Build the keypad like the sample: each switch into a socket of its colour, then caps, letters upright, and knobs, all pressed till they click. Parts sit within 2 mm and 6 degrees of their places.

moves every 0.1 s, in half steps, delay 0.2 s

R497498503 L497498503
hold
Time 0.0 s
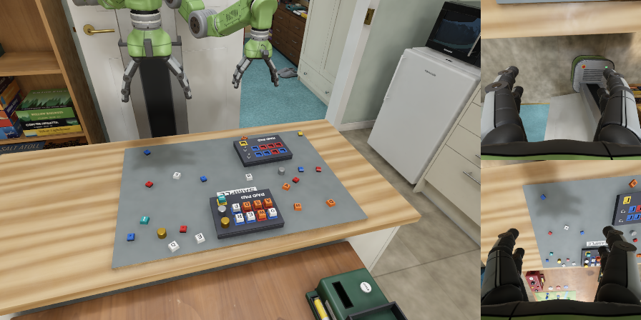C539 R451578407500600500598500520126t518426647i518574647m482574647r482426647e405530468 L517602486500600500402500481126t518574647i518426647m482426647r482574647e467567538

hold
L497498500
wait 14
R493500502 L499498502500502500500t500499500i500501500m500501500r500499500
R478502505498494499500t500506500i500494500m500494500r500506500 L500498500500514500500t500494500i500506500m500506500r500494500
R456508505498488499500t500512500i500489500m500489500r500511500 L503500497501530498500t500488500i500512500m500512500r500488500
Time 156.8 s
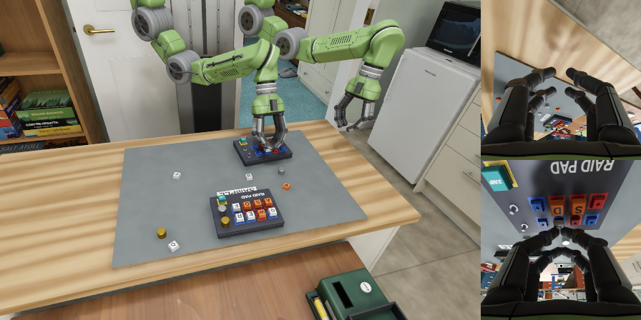C539 R527622416514589457595499530001t518491646i518508647m482506646r482495646e454590481 L587611432483597484569500428014t518515647i518485647m482485647r482515647e545570495

R488532508t501516492i500477487m500479489r500521488
R488534510t501517491i500474485m500476487r500524486
R488534510t501519490i500471483m500474485r500526484
Rt501521488i500468480m500471482r500529481
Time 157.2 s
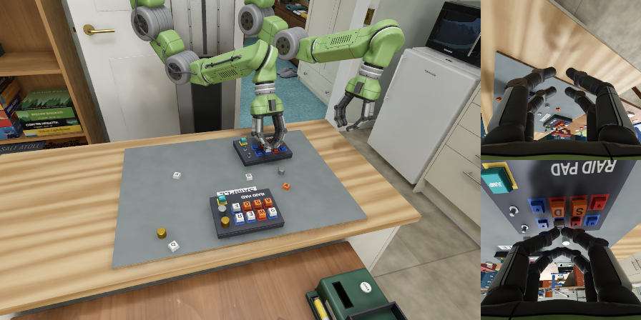C539 R526622416516589456595498530001t518492646i518509646m482506645r482495646e453590482 L587611432483597484569500428014t518515647i518485647m482485647r482515647e545570495

R493524507m500472482
R495514503
R498506502
R500500502
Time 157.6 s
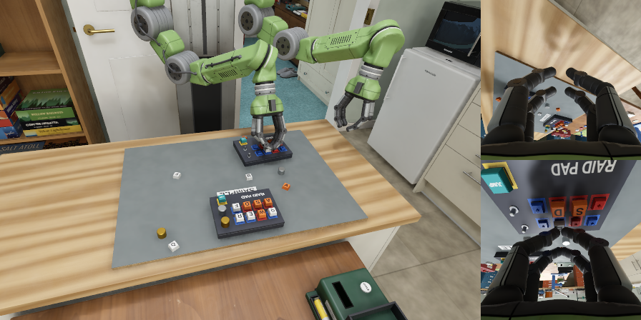C539 R526622416515589457595499530001t518492646i518508646m482505645r482496646e454590481 L587611432483597484569500428014t518515647i518485647m482485647r482515647e545570495

R500498502
hold
hold
Rt500519490i500471483m500475485r500526484
Rt500509495i500484491m500488493r500512492
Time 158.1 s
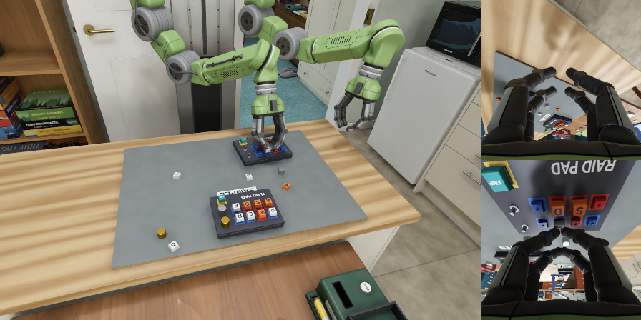C539 R526622416514589458595499530001t518492646i518508646m482505645r482496646e455590481 L587611432483597484569500428014t518515647i518485647m482485647r482515647e545570495

Rt501498500i500501499m500504500r500496500
Rt501494501i500507500m500509501r500490501
Rt501493501i500509501
Rt500493501i500507501r500493501
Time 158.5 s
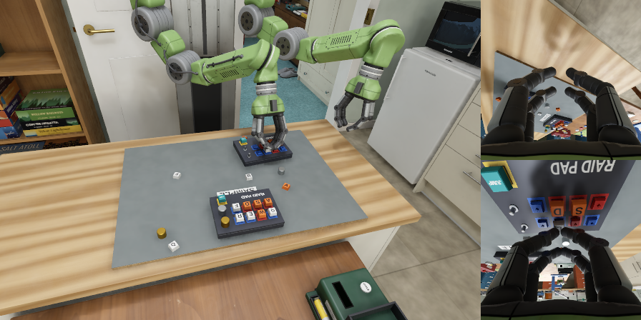C539 R527622416514589458595499530003t518490646i518509645m482509645r482492645e455589481 L587611432483597484569500428014t518515647i518485647m482485647r482515647e545570495

Rm500503501
Rt499500500
Rt500501500
Rt500502500i500499500
R496490499
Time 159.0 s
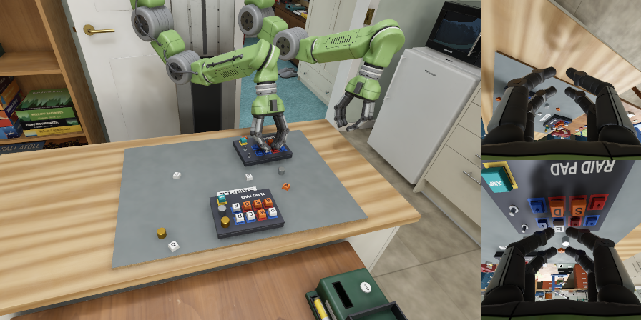C539 R527622416514589458595499530016t518484647i518516646m482515647r482485647e455589481 L587611432483597484569500428014t518515647i518485647m482485647r482515647e545570495

R493478495502500500500
R481476474504502503500
R464488442509504504500
R452502421513504505500
R451514417513502505500
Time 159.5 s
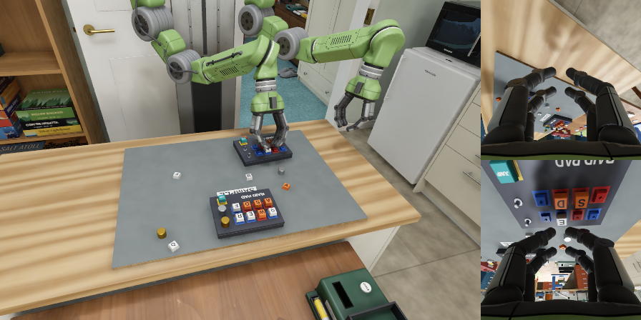C539 R524619412513590459596500529014t518485647i518515646m482515647r482485647e456587477 L587611432483597484569500428014t518515647i518485647m482485647r482515647e545570495

R455522428511502504500
R462528442508504502500
R473530460506502501500
R483530480
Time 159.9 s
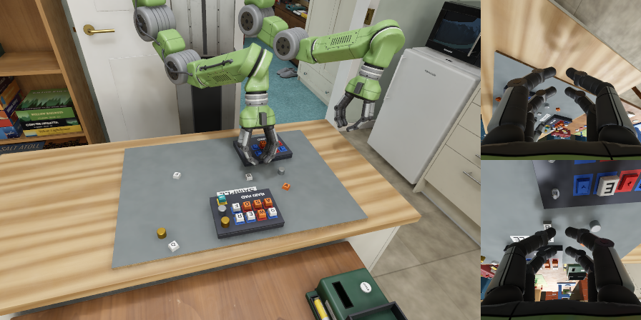C539 R514623395509594468596500527014t518485647i518515646m482515647r482485647e456584467 L587611432483597484569500428014t518515647i518485647m482485647r482515647e545570495

R491524492
R494518499
R498508502
hold
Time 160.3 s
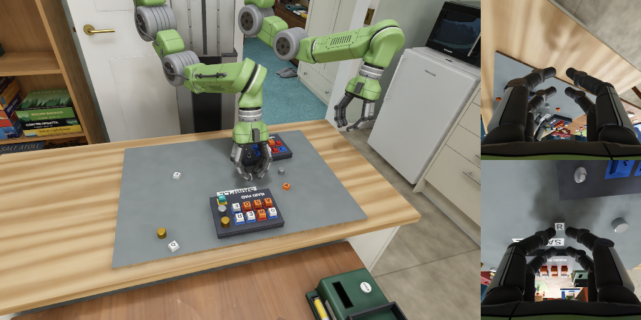C539 R511629391508595470596500527014t518485647i518515646m482515647r482485647e455585466 L587611432483597484569500428014t518515647i518485647m482485647r482515647e545570495

hold
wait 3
Rt500505500i500496500m500495500r500505500
R498500502
Rt500505500i500495500m500494500r500505500
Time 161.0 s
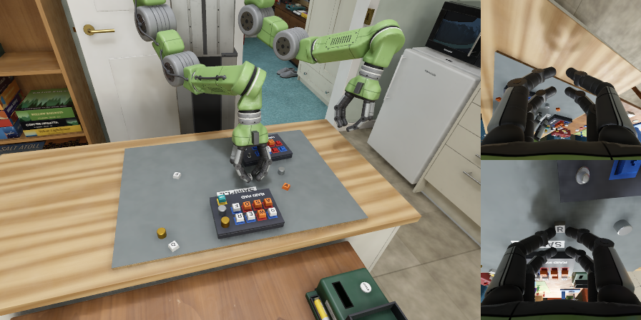C539 R511630391508595470596500527012t518486647i518514646m482514647r482486647e455585466 L587611432483597484569500428014t518515647i518485647m482485647r482515647e545570495

Rt500505500i500495500m500494500r500505500
Rt500505500i500495500m500494500r500505500
Rt500505500i500495500r500505500
Rt500503499i500496498m500496498r500504498
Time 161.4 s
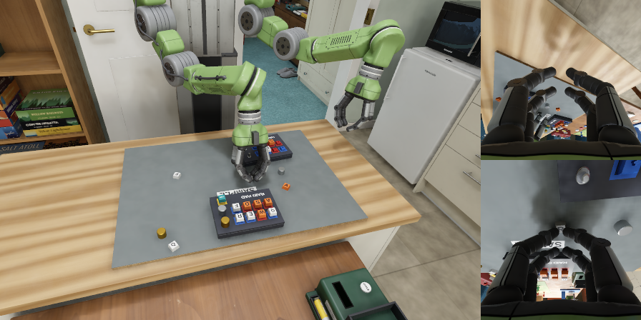C539 R511629391508595470596500527001t518493647i518509647m482507647r482492647e455585466 L587611432483597484569500428014t518515647i518485647m482485647r482515647e545570495

Rt500509495i500487494m500487493r500512494
Rt500514492i500479489m500480488r500519489
R498498502t500516491i500477487m500478487r500521488
R498490502
R499480504500496500500t500514493i500480490m500482491r500517491
